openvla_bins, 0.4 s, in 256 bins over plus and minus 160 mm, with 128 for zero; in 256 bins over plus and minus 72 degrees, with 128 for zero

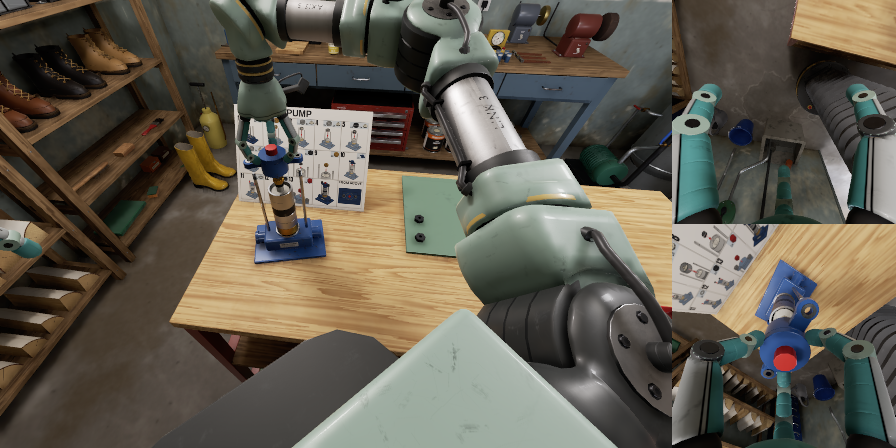R -135 -153 582, 0 67 75, 12 74 -66, 53, tips 0 -33 146, 30 18 146, -31 18 147. L -412 62 272, 0 67 74, 82 -42 38, 142, tips 0 82 147, 71 -41 147, -71 -41 147. Base. Head -35 48. Camera 640, 0 -67 -74

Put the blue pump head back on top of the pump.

128 132 132 128 128 128 68 128 128 128 128 128 128 128 128 128 128 128 128 128 128 128 255 128 128 128 128 128 128 128 128 128 128 128 128 128 128
